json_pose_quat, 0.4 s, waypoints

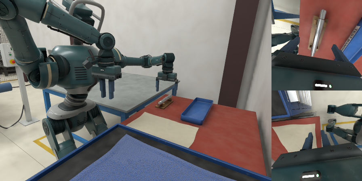R 349 -97 1039, 0 0 -100, -98 -19 0, 28. L 382 376 951, 0 0 -100, 100 7 0, 110. Base. Camera 806 -518 1248, -57 77 -29, 80 60 2
{"right": {"position": [0.349, -0.097, 1.039], "rotation": [0.002, -0.770, 0.638, 0.000], "gripper": 0.028}, "left": {"position": [0.382, 0.376, 0.951], "rotation": [0.000, 0.681, 0.732, 0.001], "gripper": 0.110}, "base": [0.000, 0.000, 0.000]}

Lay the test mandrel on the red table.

{"right": {"position": [0.343, -0.096, 1.008], "rotation": [0.006, -0.718, 0.696, -0.001]}}
